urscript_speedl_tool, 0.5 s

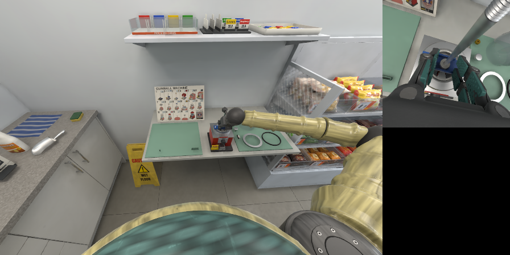R 214 582 628, -2 80 60, 100 0 4, 39. Base. Head -14 44. Camera 762, 0 70 72, 100 0 0

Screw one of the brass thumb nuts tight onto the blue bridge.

speedl(in_tool([-0.001, -0.001, -0.004, 0.00, 0.01, 0.00]), a=5)
rq_move(132)
set_base([0.000, 0.000, 0.000])
set_head([0.00, 0.00])
